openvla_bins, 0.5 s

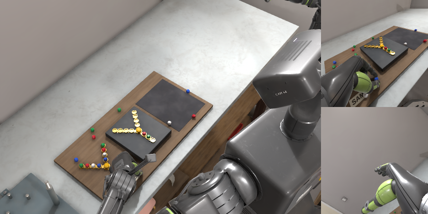R 263 -332 1042, -92 27 -29, -39 -76 52, 96, tips 15 -12 123, 21 106 124, 4 106 125, -13 107 122, -28 104 102. L -71 196 1209, 38 37 85, 52 67 -53, 1, tips 15 -36 124, 16 -59 126, 7 -45 65, -10 -41 58, -22 -41 53. Camera 1093, 0 -63 -78

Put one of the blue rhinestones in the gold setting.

128 128 128 128 128 128 255 128 128 128 128 128 128 128 128 128 128 128 128 128 128 128 141 69 133 128 171 181 0 128 128 128 128 128 128 128 128 128 128 128 128 128 128 128
